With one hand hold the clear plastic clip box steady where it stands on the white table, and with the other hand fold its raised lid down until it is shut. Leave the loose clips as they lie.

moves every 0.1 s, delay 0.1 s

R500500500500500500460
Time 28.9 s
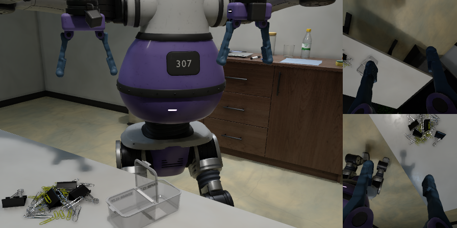C518 R452534426500600500403500476100e385490467 L542528431500600500597500524100e600482485

R501501498499500499460 L498502498500497501500
R502503495498500498460 L496506496501493503500
R504506492498500496500 L493511494502489505500
R506508489497500495460 L490514492502486507500
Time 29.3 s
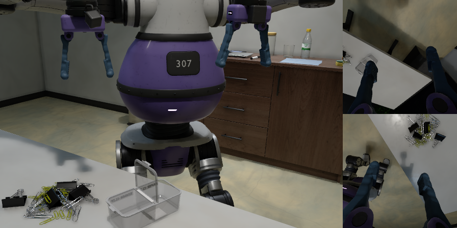C518 R453536424503600498403503476060e384491467 L540530430496600501594504534100e600484484

R506508488497500494460 L489514490502485508500
R506508488496500494460 L489514491503484508500
R505508488496500494479 L489515491503484507500
R505507488496500494500 L489515490502484507500
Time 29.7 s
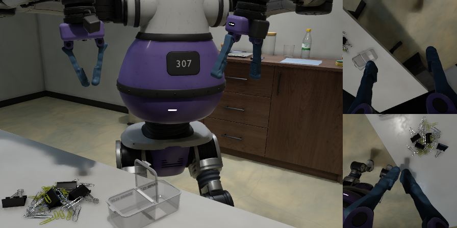C518 R456539418512599493403510476000e384493467 L535537426484599503582512556100e598490483

R506508488496500494500 L489515490502484508500
R506508488496500494500 L490515490502484508500
R506508487497500494500 L490515490502484508500
R506507487497500494500 L489514490502484508500
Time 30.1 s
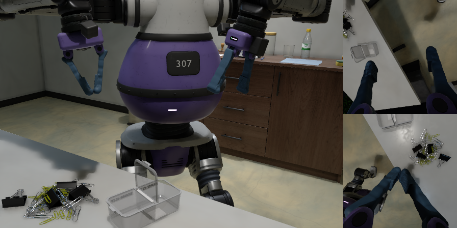C518 R459543413521597488405517475000e383496468 L530544421472596501564518575100e597496482

R506507488496500494500 L489514490502484508500
R506508489496500494500 L489514490502483507500
R505508488496500494500 L489515490503484507500
R505508488496500494500 L489515490503484508500
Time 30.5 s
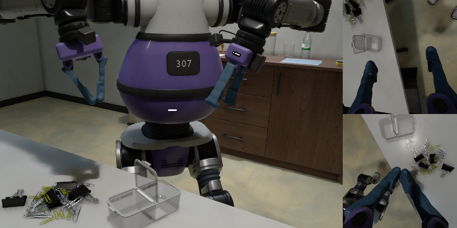C518 R461546407530594483407525474000e383498468 L525550417462592496541521589100e596502482

R506508488496500494500 L490515489502484508500
R506508488496500494500 L490514490502484507500
R506507488496500494500 L489514490502484507500
R506507488496500494500 L490515490502484508500
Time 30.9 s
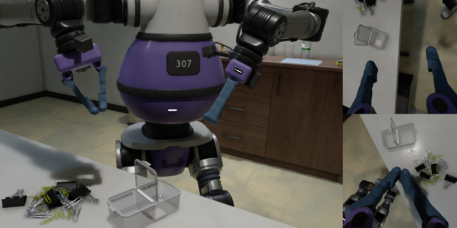C518 R464550402538590477409531472000e383501468 L520557412453588489515521597100e595507482

R506507488496500494500 L490515489502484508500
R506508488497500495500 L490514489502483508500
R506507488497500494500 L490514490502483507500
R506508488496500494500 L490515490502484507500
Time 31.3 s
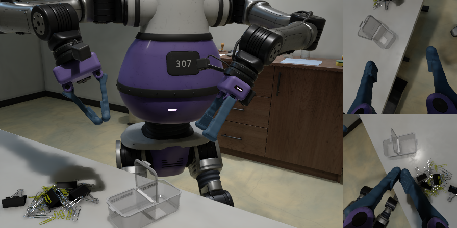C518 R467553397546585473412538470000e384504467 L516563407447582479488517598100e593513483

R506508488496500494500 L490514489502484508500
R505508488496500494500 L490514489502484508500
R505507488496500494500e502504499 L490514489502484508500
R505507488496501494500 L490515490503484507500
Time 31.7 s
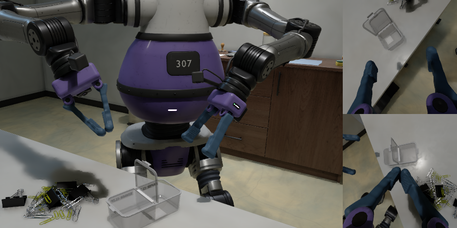C518 R469557391553579468416544468000e385507467 L512569402444576468463511592100e591518483

R506507488496501494500 L491515490503484507500
R506508488497500495500 L490515489502484508500
R505506490497500495500 L492512490501486507500
R504504493498500496500 L494509494501490504500
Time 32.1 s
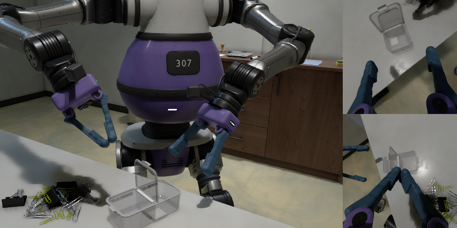C518 R472560386559572465420549466000e387510466 L507576398444572458442502581100e587522483

R501502496498500498500 L497504496501494502500
hold
R500501500
hold
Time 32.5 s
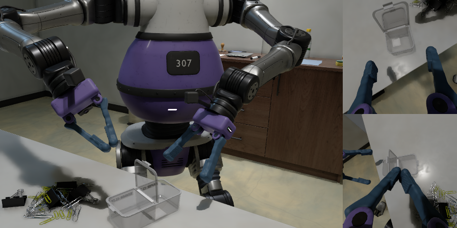C518 R472561385561571463421550465000e387511466 L507577397445571456437500578100e585523483

hold
R504504499 L496508498
R509510496 L490519494
R511515494501500500500 L486526491499499500500
R512517494 L486527490
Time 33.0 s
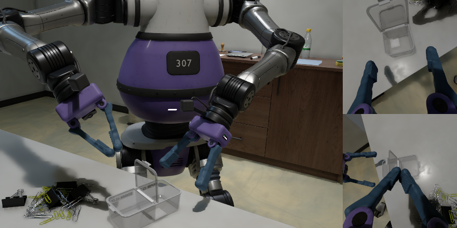C518 R475564383561571464421550465000e391513464 L503584394445571456437500578100e578527483

R512516495 L488523492
R511516495 L492517494500500500465
R509513495 L496509496
R507510496 L498504498
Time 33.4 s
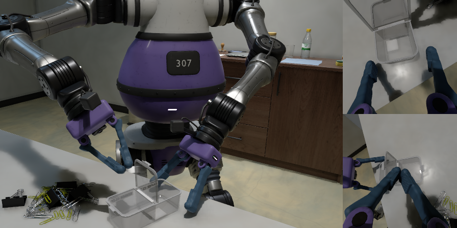C518 R480571381561571464421550466000e396516461 L499592392445571456437500578092e567530484

R504506497
hold
hold
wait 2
R507499506
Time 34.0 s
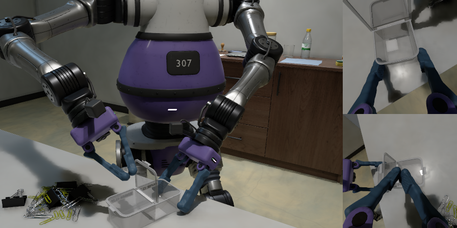C518 R481573381561571464421550466000e397517460 L499592392445571455437500578068e566530484

R514498512499500500500
R517500514
R516504514
R515508512
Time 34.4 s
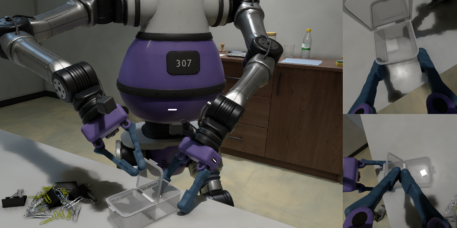C518 R487573385560571463421550465000e397517460 L499592392445571455437500578068e566530484

R514511511e505501497
R511512509
R508511506
R505510504
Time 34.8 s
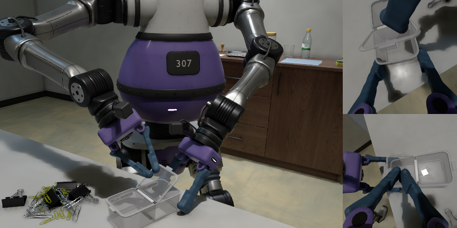C518 R492577390560571463421550465000e399518459 L499592392445571455437500578068e566530484

R504508504
R503506503
R502505502
R501504501
